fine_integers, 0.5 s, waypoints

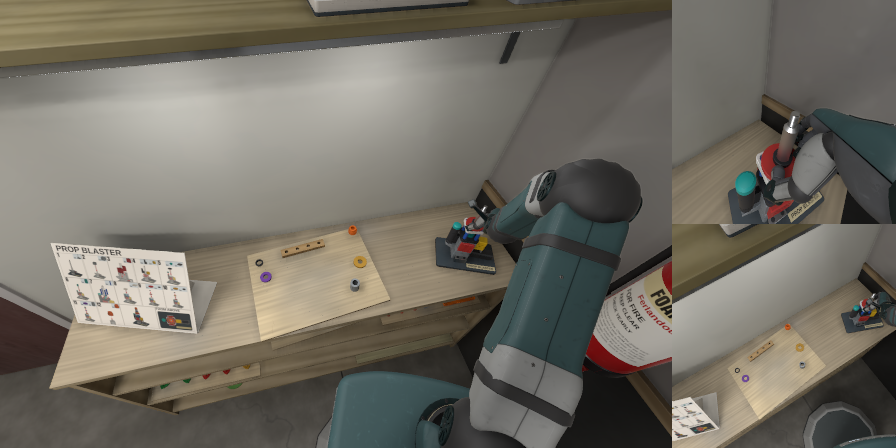R 685 -146 188, 38 32 -87, 65 -76 0, 21, tips 16 22 106, 17 72 108, 6 44 71. Base. Head 11 51. Camera 15 187 927, 61 12 -78, 19 -98 0
68519,-14576,18844,-26983,-9949,-7131,2067,1643,2198,10643,1695,7164,10804,633,4364,7093,0,0,0,1892,8947

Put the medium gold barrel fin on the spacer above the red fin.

65792,-15106,21032,-27112,-9722,-7177,2038,1653,2156,10617,1691,7190,10812,633,4398,7385,0,0,1,1886,8947
